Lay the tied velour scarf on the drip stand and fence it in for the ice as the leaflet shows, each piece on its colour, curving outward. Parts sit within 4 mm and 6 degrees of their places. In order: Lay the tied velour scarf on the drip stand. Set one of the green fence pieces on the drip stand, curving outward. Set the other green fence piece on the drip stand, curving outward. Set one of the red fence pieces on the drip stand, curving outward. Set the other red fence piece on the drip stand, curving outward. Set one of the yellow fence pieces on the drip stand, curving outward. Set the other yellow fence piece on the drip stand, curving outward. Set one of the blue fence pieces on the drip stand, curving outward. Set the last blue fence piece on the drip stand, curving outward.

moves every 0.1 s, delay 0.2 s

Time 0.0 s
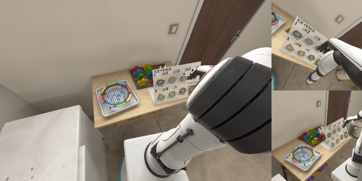C551 R599629362499600500481500598136t521485675i530648677m506649678r482650673l460647646e535533269

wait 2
Ri501500500m501500500r500485502l500497502
Ri503500500m502500500r501441491l502469509
Ri503500500m503500500r502416458l509424494
Rr503430424l510414454
Rr501468434l506445436
Rr501494466l501486452
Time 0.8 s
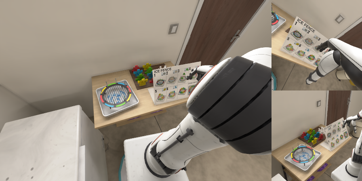C551 R599629362499600500481500598136t521484675i533648677m509649678r485557613l469558622e535533269

Ri501500500r501500492l500501478
Rr501500497l501500494
R500497500l501500497
R500490500l501501498e500491500
R499481500l501501498e500482500
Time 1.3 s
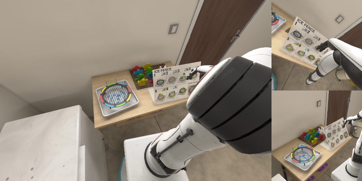C551 R599628362499600500481500598136t521484675i534648677m509649678r486557594l469554587e535533269

R499476499e499478499
R499475499l500500499e499479499
R500477500e500479500
R500482500e501479501
R500489500e502483501
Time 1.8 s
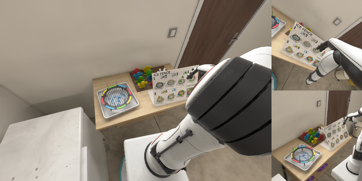C551 R599627362499600500481500598136t521484675i534648677m509649678r486556593l470555585e534533268

hold
hold
hold
hold
hold
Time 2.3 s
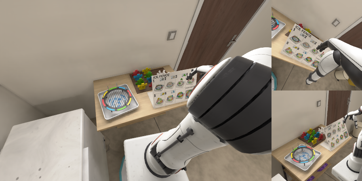C551 R599629362499600500481500598136t521484675i534648677m509649678r486556593l469555585e535533269

B504500502
B515500507
R499500501 B531501514
B544502520
B552502523
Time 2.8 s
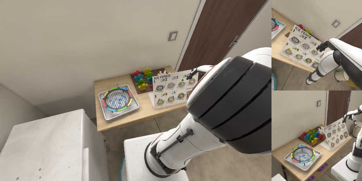C551 R599628362499600501481499598136t521484675i534648677m509649678r486556593l469555585e535533267

B553502524
B549502522
B540502518
B526501512
hold
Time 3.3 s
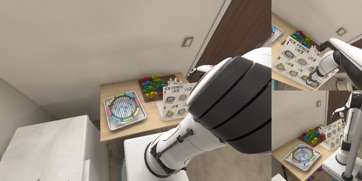C551 R599629362499600500481500598136t521484675i534648677m509649678r486556593l469555585e535533268

hold
hold
hold
hold
hold
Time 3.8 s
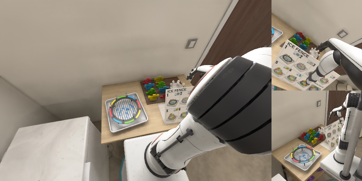C551 R599628362499600500481500598136t521484675i534648677m509649678r486556593l469555585e535533269

hold
R500498503500498500500t500503501i500494501m500497500
R500497507500497500500t500508501i500488501m500491500
R500497514500494500500t500512501i500486500m500488500
R501498520500491500500t500511500i500489500m500488500
R502499526500488500500t500511500i500489500m500488500
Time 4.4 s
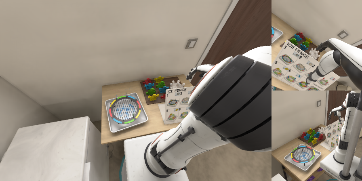C551 R599628364499600500478500598129t521490677i534638678m509643678r486556593l469555585e538533271

R503500532500485500500t500513500i500487500m500488500
R503500539500483500500t500514500i500488500m500488500
R503502544501481501500t500512500i500488500m500488500
R503506544501480501500t500511500i500488500m500488500
R503511544501480500500t500510500i500488500m500488500
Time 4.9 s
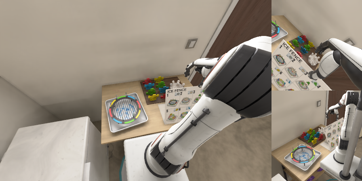C551 R600627384499600499449500586086t521512677i534617678m509622678r486556593l469555585e553538288

R503518543501481500500t500510500i500488500m500488500
R503526540501482500500t500510500i500488500m500488500
R502535536501483501500t500509500i500495500m500488500
R501543534501484500500t500510500i500495500m500495500
R502548529501487500500t500508500i500498500m500495500
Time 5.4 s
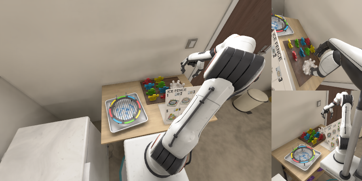C551 R602637405499600499423500564055t521526677i534600678m509604678r486556593l469555585e569555313

R501547524501490500500t500505499i499494499m500496499r500501499l501500499
R502544517501492500500t499500500i500499500m500498500r500501500l501500500
R501539512502494500500t500502500i500499500m500499500
R500533507502497499500t501511498i500496499m500495499r500500498l500501497
R500528504501498499500t500501500i500501500m500499500r500500501l500501500
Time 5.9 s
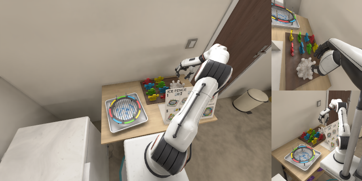C551 R603662418498600498411499546041t521534676i533595678m509597678r486557593l470555585e578577329

R500521501m500501500r500500501l500500501
R500516499
R500510499
R499505499i500501500
R499501499
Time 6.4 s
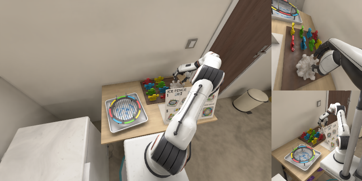C551 R603675421499600498410499543039t521536676i534596678m509597678r486557594l470556585e579583332

R499499499
R500499499
hold
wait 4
R498497498
hold
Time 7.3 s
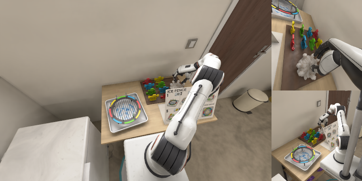C551 R604677421499600499410499543040t521535676i534597678m509597678r486557594l470555585e579583332

hold
hold
R501502499
R503505499t500502500i500498500m500498500
R504509499t500505500i500496500m500496500
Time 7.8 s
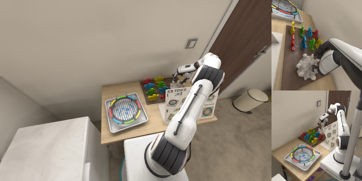C551 R604677421499600499410499543040t521535676i534597678m509597678r486557594l470555585e579582332

R503512499i500496500m500496500
R501515499t500504500i500496500m500496500
R500514499t500503500i500496500m500496500
R500510499t500503500i500496500m500496500
R500506499t500504500i500496500m500496500
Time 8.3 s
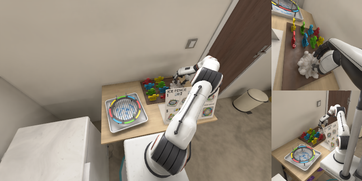C551 R605684421499600499410499543029t521541676i534592678m509591678r486557594l470555585e581587333

R499502499i500496500m500496500
Rt500504500i500496500m500496500
Rt500504500i500495500m500496500
Rt500504500i500495500m500499500
Rt500499500i500498500m500501500
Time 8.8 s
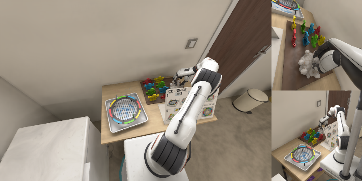C551 R605686421499600499410499543018t521546677i534585678m509586678r486557594l470555585e581588333

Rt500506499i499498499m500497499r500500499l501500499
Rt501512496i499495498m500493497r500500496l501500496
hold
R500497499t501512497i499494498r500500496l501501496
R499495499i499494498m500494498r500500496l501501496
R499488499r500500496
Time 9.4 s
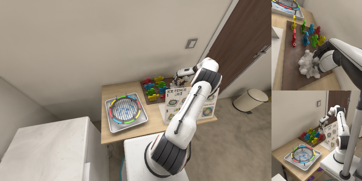C551 R605686421499600499410499543015t522548676i534584678m509585678r486557590l470556581e581588333

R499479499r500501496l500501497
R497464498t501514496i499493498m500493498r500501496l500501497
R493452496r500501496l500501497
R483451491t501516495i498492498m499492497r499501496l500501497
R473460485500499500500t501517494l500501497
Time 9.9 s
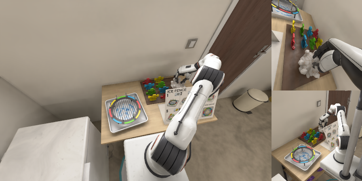C551 R604671420499600499410499543015t522548677i534583678m509584678r486558583l470558576e578580330

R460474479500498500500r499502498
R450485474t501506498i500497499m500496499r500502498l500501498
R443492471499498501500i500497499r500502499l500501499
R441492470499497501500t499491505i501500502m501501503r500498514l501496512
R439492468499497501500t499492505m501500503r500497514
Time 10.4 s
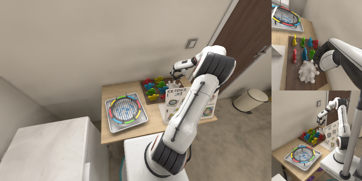C551 R582659409500600500409500541000t522562672i533577676m508576675r486560580l469559572e564557318

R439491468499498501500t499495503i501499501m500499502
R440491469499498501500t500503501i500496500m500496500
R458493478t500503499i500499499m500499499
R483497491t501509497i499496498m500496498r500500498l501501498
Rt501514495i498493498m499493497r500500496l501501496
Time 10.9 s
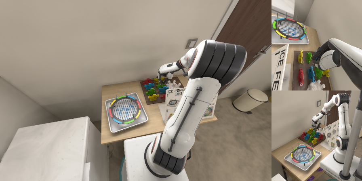C551 R553655394501600500407501538000t522557677i533575678m509574678r486557594l470555585e549542303

Rt501516495i498492498m499492497r500500496
Rt501508498i499496499m500496499r500500496l501501496
Rt500501500i501500500m501500500r500500496l501501496
R502499500t500498500i501502500m500502500l500500498
R507499503t500490501i501511502m500511501r500500502l501500502
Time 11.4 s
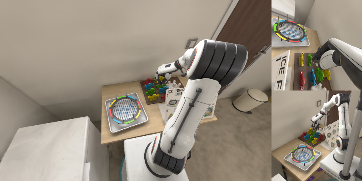C551 R552655394499600499407500538000t522560676i533574678m509573677r486557588l470557579e549542303

R515500508500501500500t500480501i501517501m501522502r500501505l501498504
R523500514t500479501i500519500m500519500r500500506l501498504
R533502520500501500500i499514499m500514499r500500503l500500503
R542507525500502500500m499505499r500500503l500500502
R547515528
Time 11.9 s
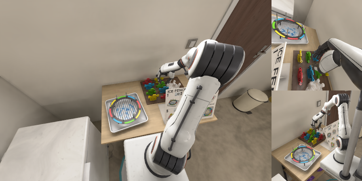C551 R562655400499600499408499539035t522538677i534594678m509595678r486557592l470555583e554547310

R550523530501502499500l500500501
R548528528501503499500
R543529525
R533526520501501499500
R524522514
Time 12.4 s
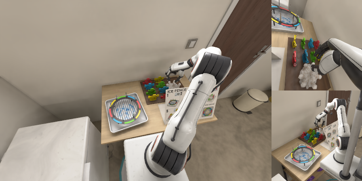C551 R587667415498600498409499542040t522536677i533597678m509597678r486557594l470555584e570567326

R515515508502501498500
R506508504
R501503501
hold
hold
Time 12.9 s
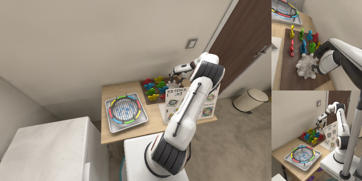C551 R595675420499600499410499543040t522536677i533597678m509597678r486557594l470555584e574576330

R499499499
hold
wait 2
R499501499500499500500
R499505499500498500500t500504500i500497500m500498500
R500511499500496500500t500506500i500495500m500496500
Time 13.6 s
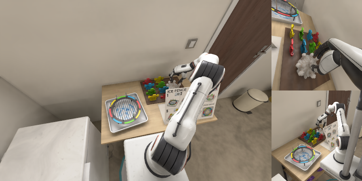C551 R595676420499600499410499543040t522536677i533597678m509597678r486557594l470555584e574576330

R500515499500495500500t500506500m500496500
R500516499t500505500i500495500m500496500
R499516499500499500500t500505500i500495500m500496500
R499511499t500505500i500495500m500496500
R499507499t499505500i500495500m500495500
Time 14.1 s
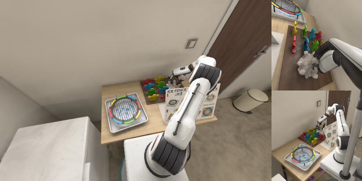C551 R595684420499600499407499538025t522544677i533590678m509591678r486557594l470555584e576582333

R499502499t500500499i500495500m500496500
Ri500495500m500495500
Ri500499499m500495500
Rm500495500
Rt500499500i500501500m500495500
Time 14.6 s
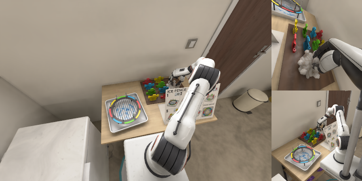C551 R595686420499600499407499538018t522544676i534584678m509584678r486557594l470555584e576583334

Rt500501500m501500500
Rt500508498i499497499m500498498r500500498l500501499
Rt501515496i499493498m500495497r500500496l501500496
R500498499t501508498i500496499m499496498r500500496l501501496
R500496499t501509498i500496499m500495498r500500496l501501496
R501493499t501511497i499495498r499500496l501501496
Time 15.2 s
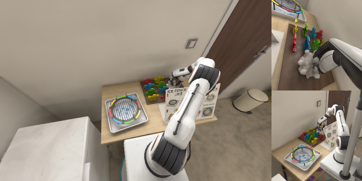C551 R595686420499600499407499538016t522546676i534584678m509582678r486557591l470556581e576583334

R503491500t501512497m500494497r499500496
R506487500i499494498m499493497r500501496l500501497
R507483500t501513497r500501496l500501497
R505481500t501514496i499493498r500501496l500501497
R502482500t501517495i498492498m500492497r500501496l500501497
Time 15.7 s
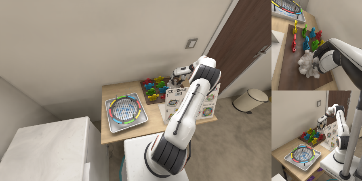C551 R597681421499600499407499538015t522546676i534584677m509581677r486558585l470558576e577582333

R501487499t502518494i498491497
R500491499r499502498l500501498
Rt501519494m499491496l500501499
R499497499r499502499
hold
